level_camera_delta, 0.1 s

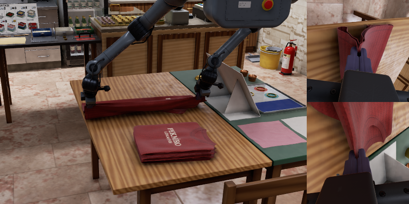R 270 800 1986, -15 79 59, -20 -61 77, 5. L -317 799 1839, -15 79 59, -19 -61 77, 4. Base. Camera 887, 1 39 92, 100 -2 0

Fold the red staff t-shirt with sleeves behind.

R503513488502500501502 L503513488503500501496
